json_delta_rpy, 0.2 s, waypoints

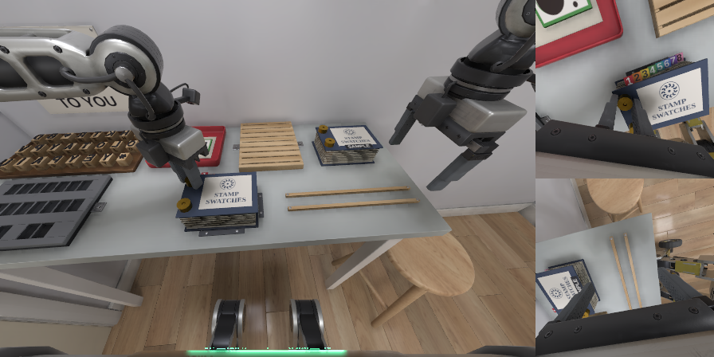R 361 -270 122, 0 0 -100, -100 -7 0, 110. L 360 159 68, 0 0 -100, -49 -87 0, 25. Base. Head 0 49. Camera 118 0 343, 66 0 -75, 0 -100 0

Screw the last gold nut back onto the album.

{"right": {"position": {"x": 0.0, "y": 0.1, "z": -0.3}, "rotation": {"roll": 0.3, "pitch": -0.2, "yaw": -0.5}}, "left": {"position": {"x": 0.0, "y": 0.0, "z": -1.0}, "rotation": {"roll": 0.0, "pitch": 0.0, "yaw": -28.5}, "grip": 0.29}, "head": {"pan": -0.2, "tilt": -0.1}}
